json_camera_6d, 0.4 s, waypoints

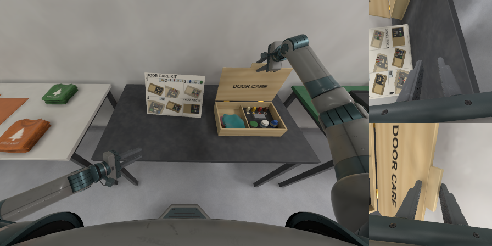R 450 -343 793, 2 -12 99, 1 -99 -12, 37. L -246 162 705, 57 -21 80, -7 95 29, 31. Base. Head 0 52. Camera 769, 0 -61 -79
{"right": {"position": [0.450, -0.343, 0.793], "rotation": [-1.000, -0.008, 0.016, 0.006, -0.993, -0.116], "gripper": 0.037}, "left": {"position": [-0.246, 0.162, 0.705], "rotation": [0.820, 0.220, -0.528, -0.067, 0.954, 0.294], "gripper": 0.031}, "base": [0.000, 0.000, 0.000], "head": [0.000, 0.906]}

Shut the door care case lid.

{"right": {"position": [0.450, -0.313, 0.770], "rotation": [-1.000, -0.007, 0.002, 0.006, -0.994, -0.107], "gripper": 0.033}, "left": {"position": [-0.246, 0.162, 0.705], "rotation": [0.820, 0.222, -0.527, -0.068, 0.953, 0.296], "gripper": 0.031}, "base": [0.000, 0.000, 0.000], "head": [0.003, 0.906]}
